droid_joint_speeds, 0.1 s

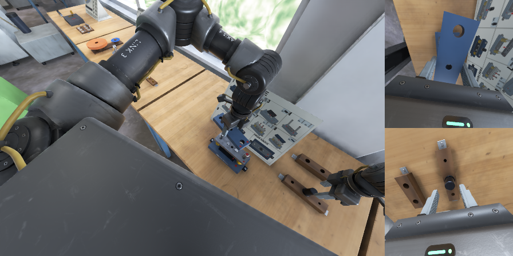R joints 100 58 -125 120 -65 -8 -103, 409 -392 113, 0 0 -100, -95 31 0, 50. L joints 103 2 -108 107 -70 8 73, 443 24 196, 0 0 -100, 86 -51 0, 56. Torso joints 875. Base. Camera 112 33 676, 46 25 -85, 48 -88 0

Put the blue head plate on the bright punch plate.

[-0.01, -0.02, 0.00, -0.02, 0.00, 0.00, 0.01, 0.54, -0.22, -0.26, -0.02, -0.22, -0.06, -0.12, 0.56, 0.58, 0.002, 0.000, 0.000, 0.00]
